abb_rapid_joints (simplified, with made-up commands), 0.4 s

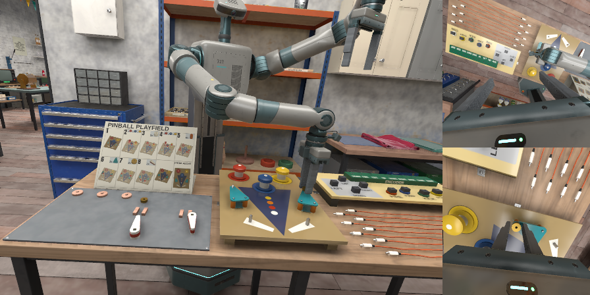R joints 70 3 -83 68 -111 88 -4, 657 54 88, 1 -1 -100, 93 -38 1, 34. L joints 120 35 -97 83 -67 103 -130, 631 232 533, 0 0 -100, 0 -100 0, 128. Torso joints 833. Base. Camera 1130 -598 452, -82 48 -30, 48 87 7
T_ROB_R: MoveAbsJ [69.8,3.3,-83.4,67.9,-111.4,87.5,-4.0], v10, fine, tool0;
T_ROB_R: g_MoveTo 33.5;
T_ROB_L: MoveAbsJ [120.3,34.9,-97.1,83.4,-66.5,103.1,-130.4], v10, fine, tool0;
T_ROB_L: g_MoveTo 128.0;
Set_torso [833.0];
Set_base [0.0,0.0,0.0];

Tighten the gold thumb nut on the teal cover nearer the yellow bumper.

T_ROB_R: MoveAbsJ [72.6,3.7,-88.5,68.0,-106.9,83.9,-65.7], v60, fine, tool0;
T_ROB_L: MoveAbsJ [120.3,35.0,-97.1,83.5,-66.6,103.0,-130.3], v10, fine, tool0;
Set_base [0.1,0.1,0.0];
